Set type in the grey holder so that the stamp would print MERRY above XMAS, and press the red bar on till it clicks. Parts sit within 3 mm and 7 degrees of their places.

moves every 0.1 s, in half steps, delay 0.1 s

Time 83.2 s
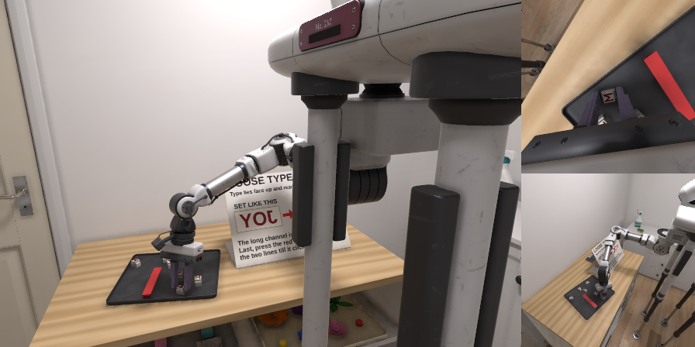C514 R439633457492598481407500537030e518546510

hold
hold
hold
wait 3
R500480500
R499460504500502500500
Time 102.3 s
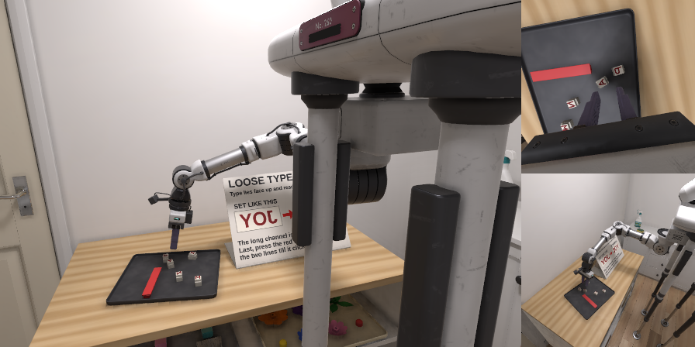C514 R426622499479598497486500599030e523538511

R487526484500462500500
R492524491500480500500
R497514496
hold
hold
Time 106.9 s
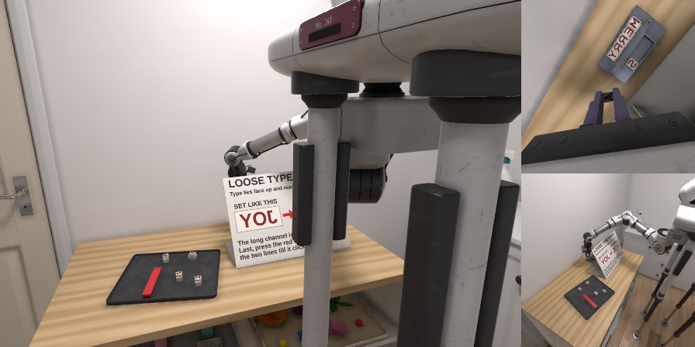C514 R482616560509598517588501452018e551523512

R581508517502582498500e537518501
R567514512502576498500
R546524506502558498500
R529532503500538498500
R513528502500520500500
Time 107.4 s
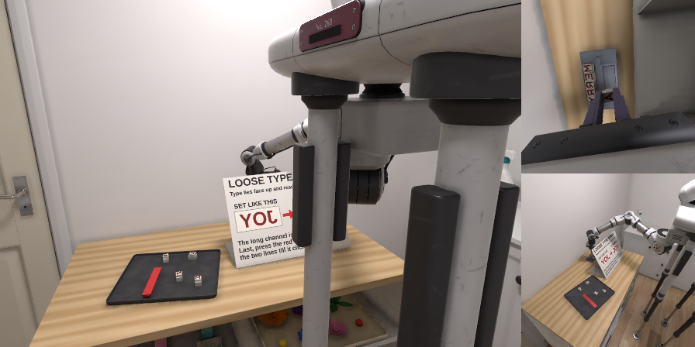C514 R501618564519598509542500409018e559526512

R504514501
R500504500
hold
hold
hold
hold
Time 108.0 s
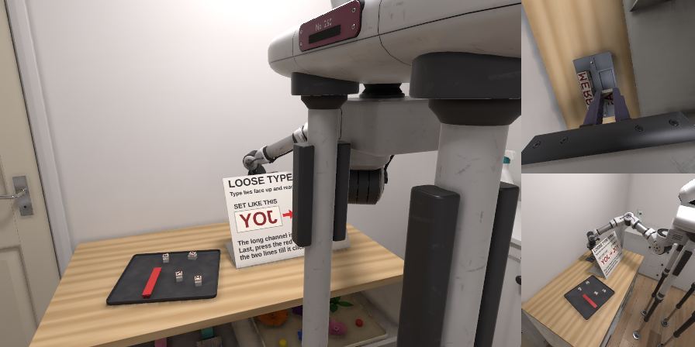C514 R503623564520598506530500404018e559528513

R500506500
R498514500
R498522500
R500522500
R500522500
R496520499
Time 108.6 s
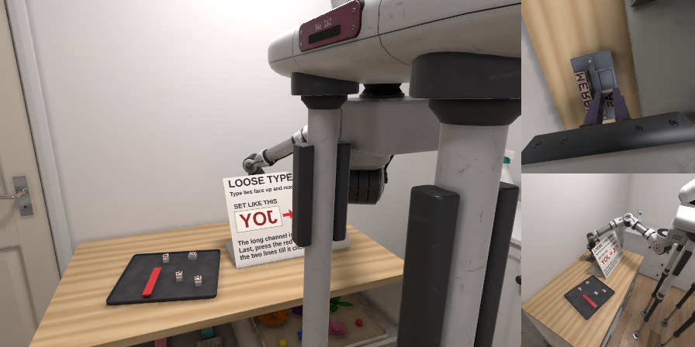C514 R503626564520598506530500404018e558530513

R496518499
R496514499
R498510500
R498506500
hold
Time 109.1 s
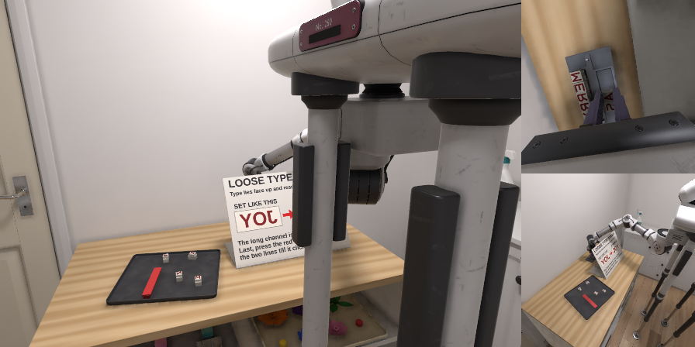C514 R503630564520598506530500404018e557532514

hold
R500504500500500500515
R500504500500500500512
hold
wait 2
R500500500
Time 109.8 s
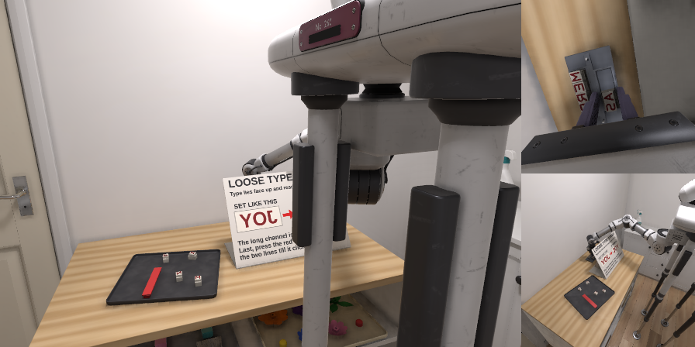C514 R503631564520598506530500405030e557533514

hold
hold
R500480500
R491460498500494500500
R460452493500474502500
R422460484499452504500
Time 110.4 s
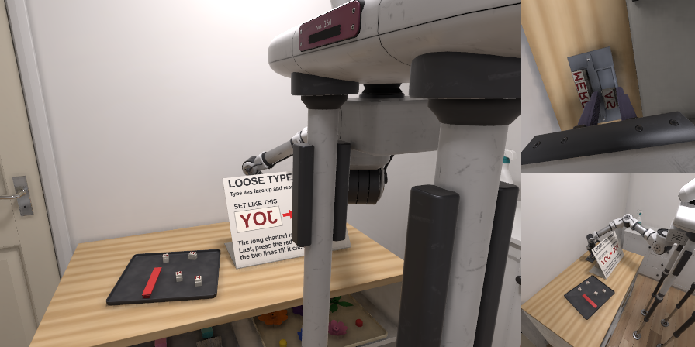C514 R502627564520598506531500405030e557530513

R390470480497432505500
R375476475496422503500
R371482466496418503500
R374486457494416503500
R379490444494416503500
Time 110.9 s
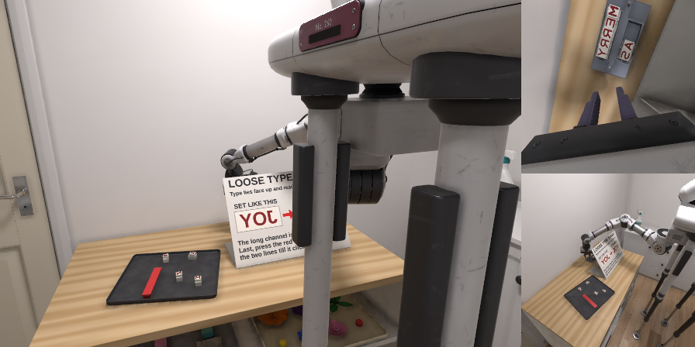C514 R475619558511599513578499438030e545529514

R387494430496416503500
R398496414496416503500
R414500402496416501500
R439502392496418499500
R461504383498418498500
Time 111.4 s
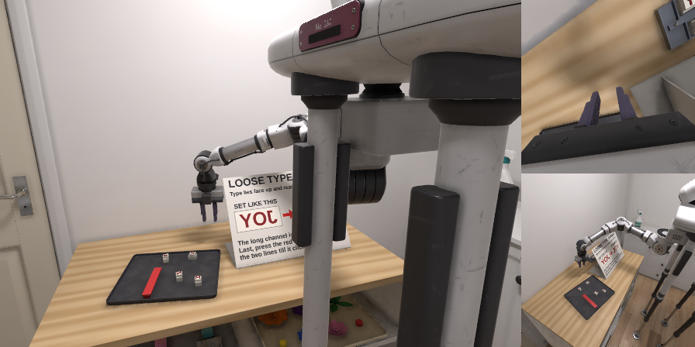C514 R448618539499599512600500508030e532532513

R480506374498416500500
R495508367498416498500
R507508366497418496500
R511508368495418497500
R518508372495418495500
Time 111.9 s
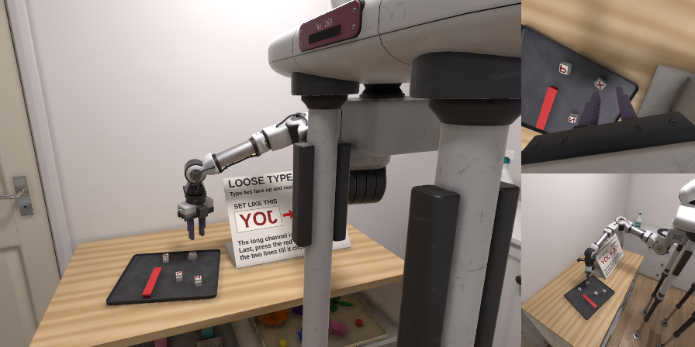C514 R443619506493600507567499574030e531530512

R523508375496418491500
R527506383498420488500
R527508395498426488500
R522522423499444492500
R513532451499464494500
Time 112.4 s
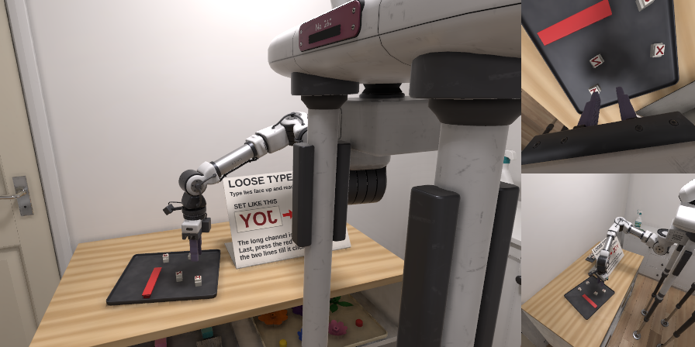C514 R448621475498600501502499600030e526530511

R506528477499482496500
R502516491
hold
hold
hold
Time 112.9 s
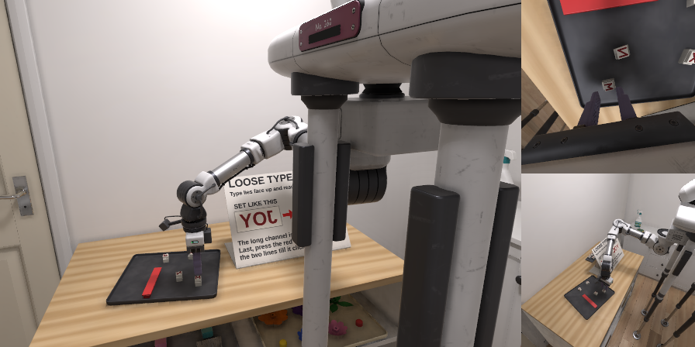C514 R450626469501600500484500599030e522533510

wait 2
R500512502
R501526504
R499532504
R498530502
R500522500
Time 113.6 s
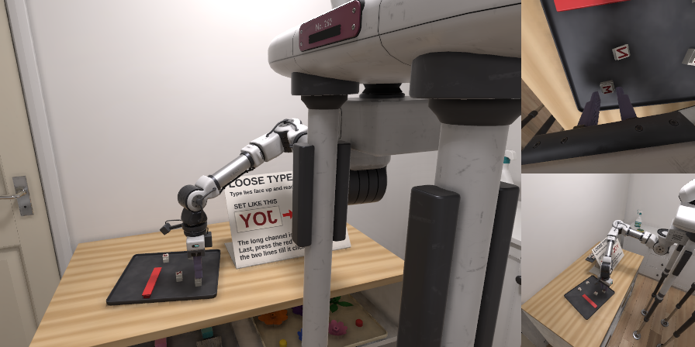C514 R450630469501600500485500599030e521535511

R502514500
R500506500
R500502498
hold
R500500500500502500470
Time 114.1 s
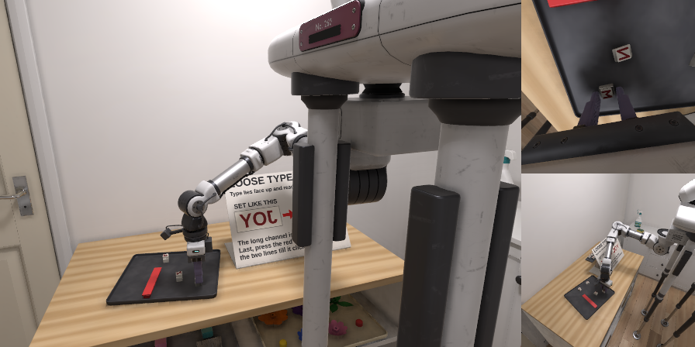C514 R450634469500600500485500599030e521537511

R500500500
hold
hold
hold
hold
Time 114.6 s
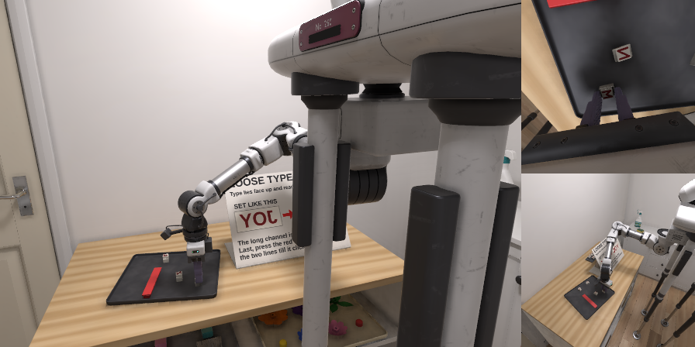C514 R450634469500600500486500599019e521537511

hold
hold
R500480500
R499460506
R496448531500498500500
R492450563500496500500
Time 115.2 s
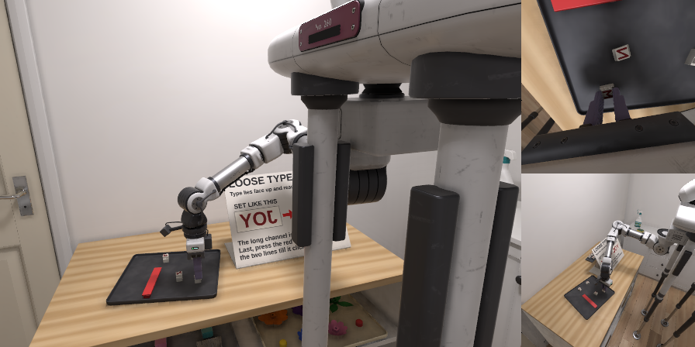C514 R450630470500600500486500599018e522535511

R488464596500494500500
R484480621500492500500
R484490631500492500500
R484490631500492500500
R488490631500492500500
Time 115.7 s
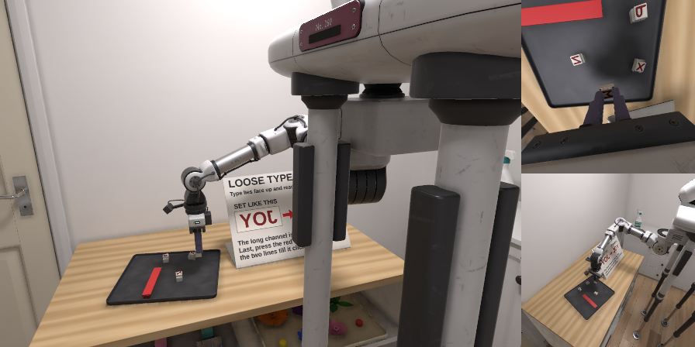C514 R447622494500600500480500598018e530533512

R493490632500494500500
R501490632502494502500
R510490628502494502500
R539492619502494500500
R567496607
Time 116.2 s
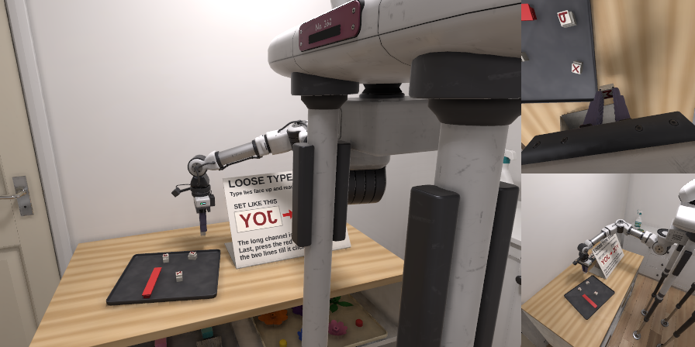C514 R446619528500600500474500597018e532537513

R595498590
R610498573
R618498561500498500500
R619498557
R620500552
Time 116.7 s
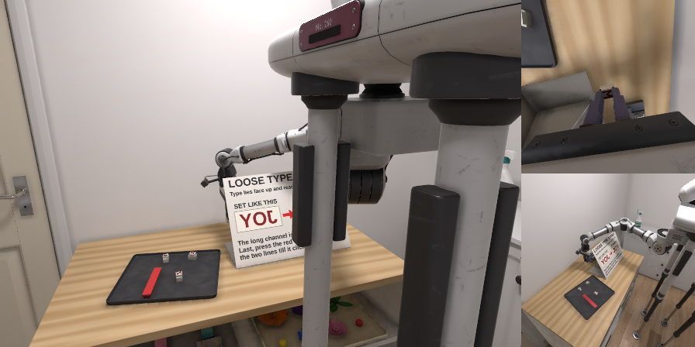C514 R467619549500600500473500596018e550537515

R620500550500498498500
R619500547
R610504542
R584518533
R553528520
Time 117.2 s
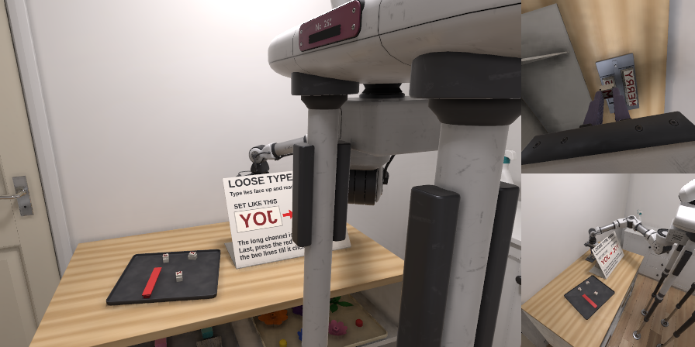C514 R501619562500600500471500596018e571536512

R522526510500498500500
R507514505
hold
hold
hold
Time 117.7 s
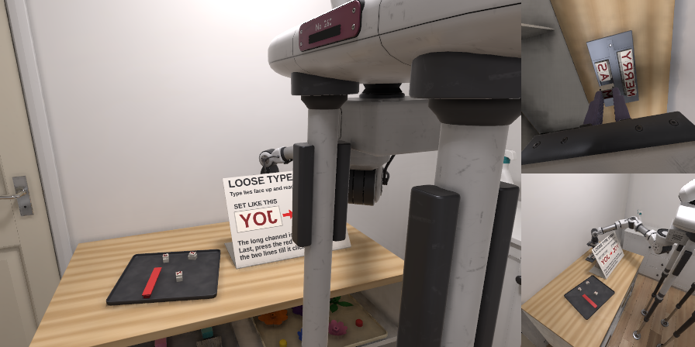C514 R507623565500600500470500595018e575539511

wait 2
Re494480499
R500500498e480452500
Re469434498
Re462430495
R500500500e458436494
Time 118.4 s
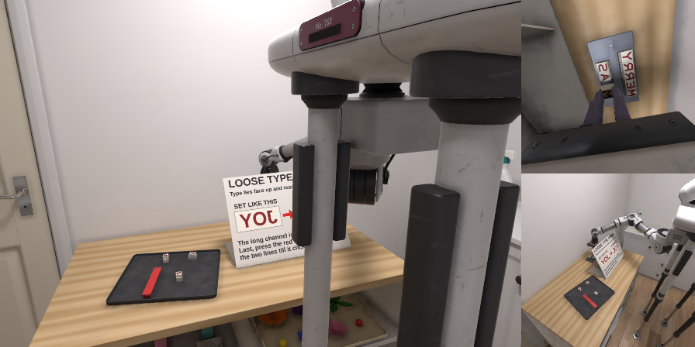C514 R507624565500600500470500595018e571531511

Re454440493
Re451446491
Re449452491
Re451458491
hold
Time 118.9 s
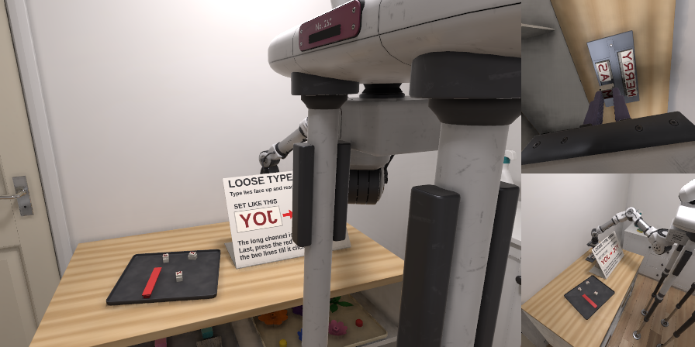C514 R507624565500600500470500596018e559516509

hold
hold
hold
hold
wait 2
R500504500
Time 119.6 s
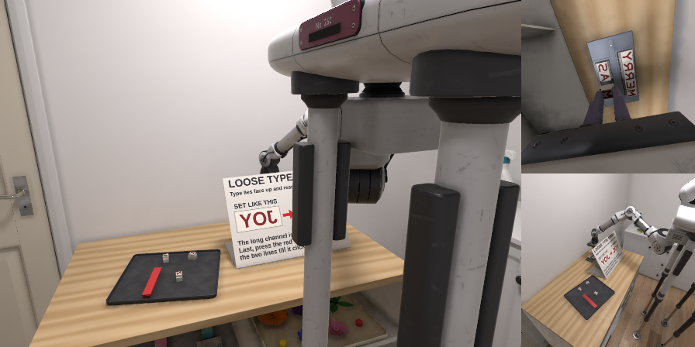C514 R508623565500600500470500596018e556513509

R498510500
R498518500e505520507
R500522500e510524508
R500524500e510524508
R498520500e507520507
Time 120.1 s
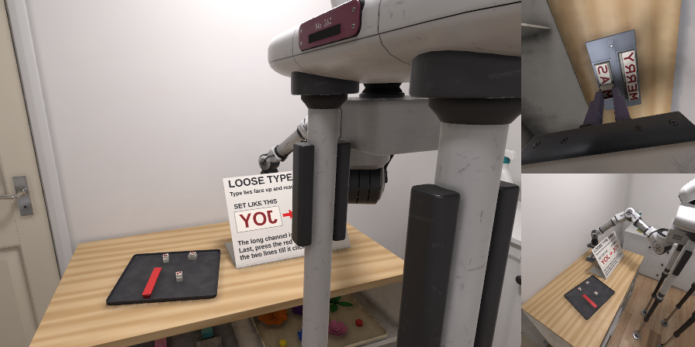C514 R507627565500600500470500595018e557517510

R498516500e507518505
R498514498e509518504
R498510498e509516504
R498508500e509514502
Re506508501
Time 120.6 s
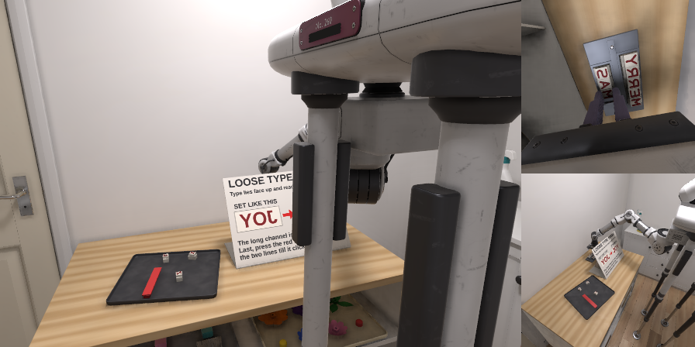C514 R507631565500600500470500595018e559521511

hold
hold
hold
R500502500500500500514
R500502500500500500512
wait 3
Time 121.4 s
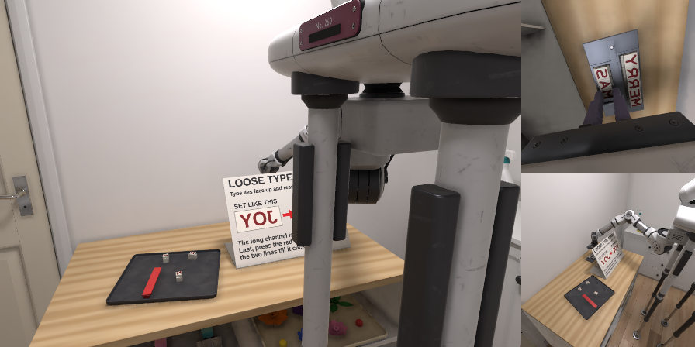C514 R507631565500600500470500595024e559522511

hold
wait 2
R500482500e514498497
R496464499500504500500e522496496
R470454491500520502500e514498497
R436456484500540502500e499514504
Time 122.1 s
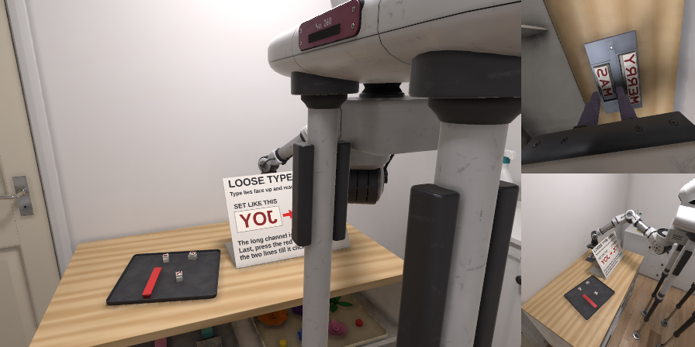C514 R507628565500600500471500596030e562522511

R406464475501560504500e480524510
R388472470499572504500
R381480464499576504500e430498505
R378486460501578504500e425502504
R381494453503580504500e423502500
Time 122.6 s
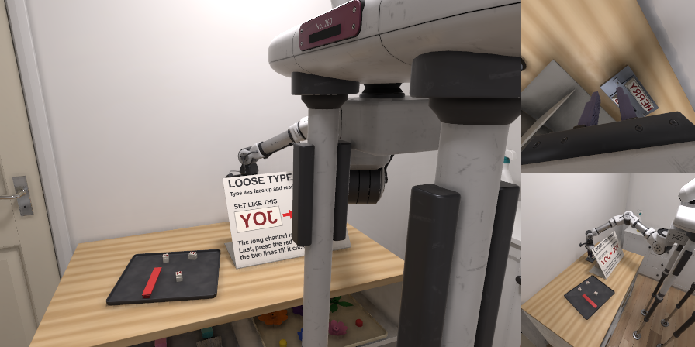C514 R486619560498600500516500599030e553524512

R383496451503580504500
R389498442503578504500e424504494
R397500430501578504500e429506491
R414504413500576502500e434494486
R428504402502574502500e446492486
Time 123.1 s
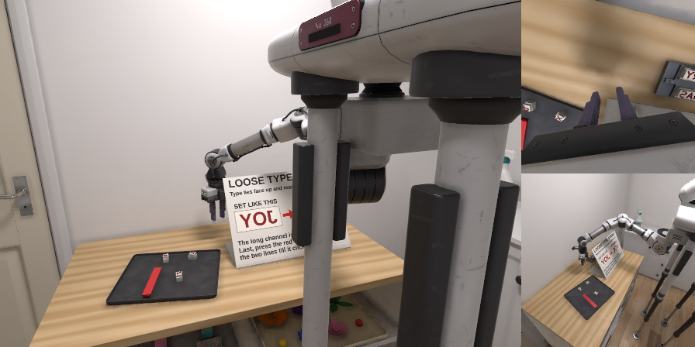C514 R454618545497600504580500560030e533525511

R444508388504570501500e457490486
R456512386507568503500e463498489
R468510388513564502500e456490484
R479512398518560501500e459498486
R488522425518544501500e461504487
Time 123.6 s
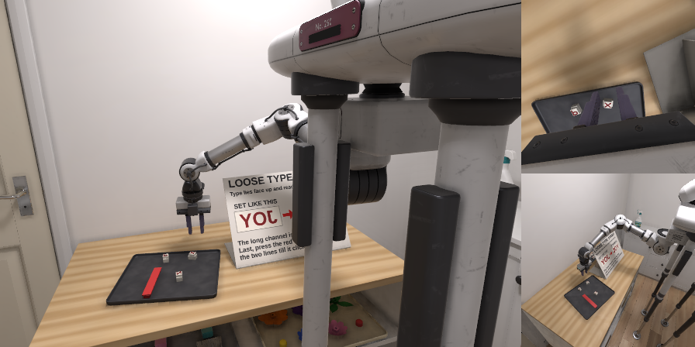C514 R440620517500599511600499503030e521523508

R496534458512528500500
R499528484506514499500
R501516496
hold
hold
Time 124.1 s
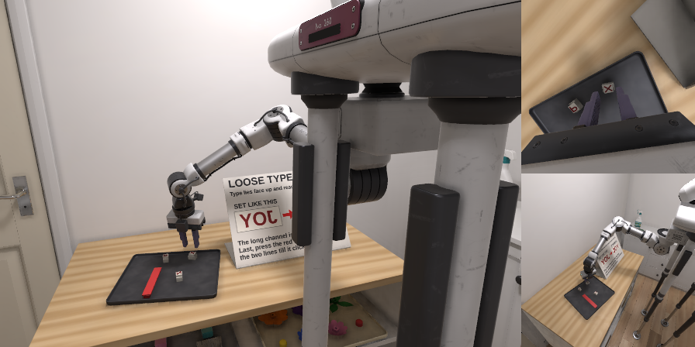C514 R438626506505598521598500480030e514525506

hold
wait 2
R499512504
R500526508
R500534508
R500530508
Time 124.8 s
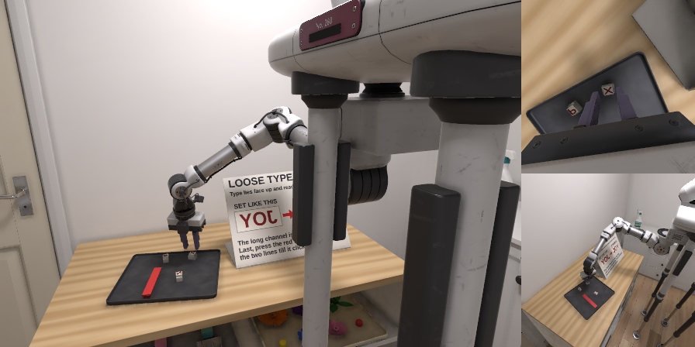C514 R438629507504598520598500480030e514527506

R501522504
R500514502
R500506502
hold
R500500500500500500470
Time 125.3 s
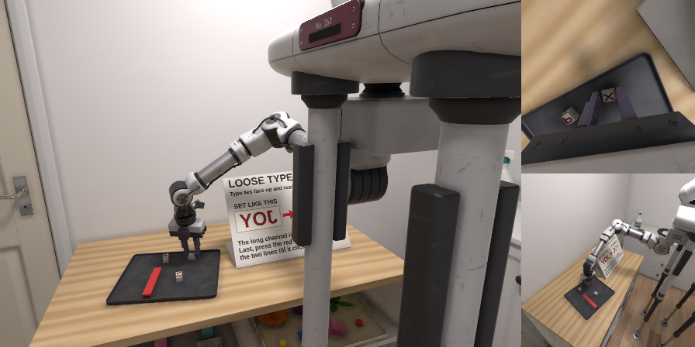C514 R438634508505598520598500480030e513530506

R500500500
hold
hold
hold
hold
hold
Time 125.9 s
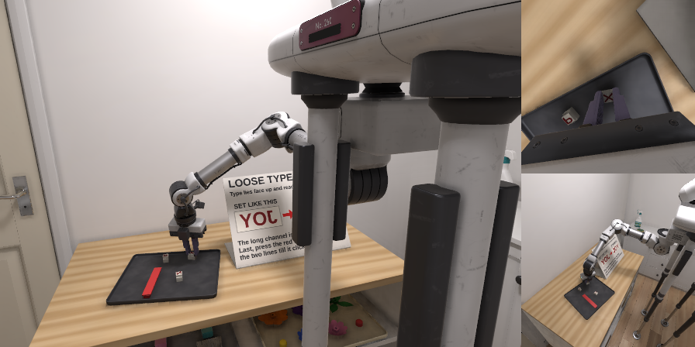C514 R438634508505598520598500480018e513530506

hold
R500482500
R503462504500502500500
R509448525500508500500
R518448552500516500500
R530464584500526500500
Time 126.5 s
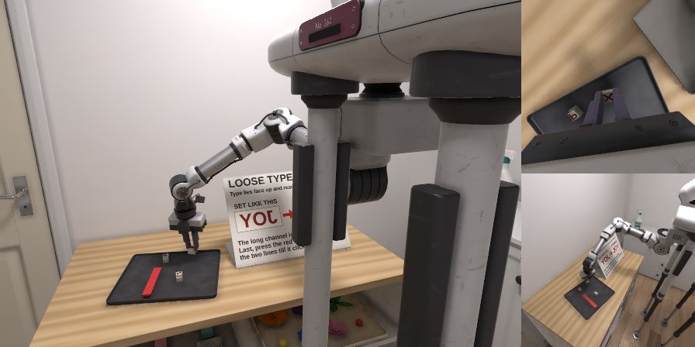C514 R439627510505598520597500478018e515526506

R541480606500532500500
R552494614500538500500
R558496613500542500500
R571496605500546500500
R583496594500546500500
